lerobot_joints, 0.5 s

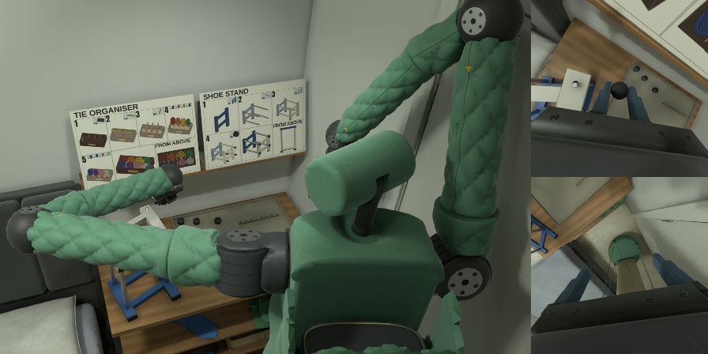R joints 166 -1 -147 139 -14 29 -135, 444 -15 581, 0 0 -100, 0 -100 0, 110. L joints 66 76 -87 115 46 -64 90, 708 519 299, 45 19 -87, 59 -80 12, 29. Torso joints 934. Base. Camera -689 285 1579, 77 -7 -64, -3 -100 7
{"right_j1.pos": 165.7, "right_j2.pos": -1.1, "right_j3.pos": -146.6, "right_j4.pos": 138.8, "right_j5.pos": -14.2, "right_j6.pos": 29.1, "right_j7.pos": -134.8, "right_grip.pos": 100, "left_j1.pos": 66.1, "left_j2.pos": 76.2, "left_j3.pos": -86.7, "left_j4.pos": 115.4, "left_j5.pos": 46.5, "left_j6.pos": -64.2, "left_j7.pos": 89.5, "left_grip.pos": 26, "t1.pos": 933.6, "forward.pos": 0.0, "left.pos": 0.0, "turn_left.pos": 0.0}

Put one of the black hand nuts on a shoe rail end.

{"right_j1.pos": 165.6, "right_j2.pos": -1.1, "right_j3.pos": -146.7, "right_j4.pos": 138.6, "right_j5.pos": -14.2, "right_j6.pos": 29.1, "right_j7.pos": -134.9, "right_grip.pos": 100, "left_j1.pos": 68.5, "left_j2.pos": 82.5, "left_j3.pos": -84.6, "left_j4.pos": 118.3, "left_j5.pos": 53.4, "left_j6.pos": -70.5, "left_j7.pos": 79.5, "left_grip.pos": 0, "t1.pos": 933.5, "forward.pos": 0.0, "left.pos": 0.0, "turn_left.pos": 0.0}
